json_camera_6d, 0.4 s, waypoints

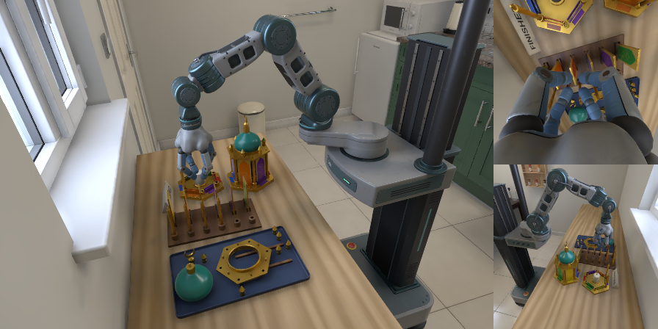R -149 23 1004, 6 84 54, 68 36 -64, 23, tips 0 -21 157, 21 0 157, 0 21 157, -21 0 157. Base. Camera 730, -7 -84 -54
{"arm": {"position": [-0.149, 0.023, 1.004], "rotation": [0.734, -0.403, 0.547, 0.676, 0.361, -0.642], "gripper": 0.023, "thumb": [0.000, -0.021, 0.157], "index": [0.021, 0.000, 0.157], "middle": [0.000, 0.021, 0.157], "ring": [-0.021, 0.000, 0.157]}, "base": [0.000, 0.000, 0.000]}

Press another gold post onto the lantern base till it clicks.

{"arm": {"position": [-0.095, 0.065, 0.946], "rotation": [0.640, -0.452, 0.622, 0.765, 0.301, -0.569], "gripper": 0.023, "thumb": [0.000, -0.021, 0.156], "index": [0.022, 0.000, 0.157], "middle": [0.000, 0.021, 0.157], "ring": [-0.022, 0.000, 0.157]}, "base": [0.000, 0.000, 0.000]}
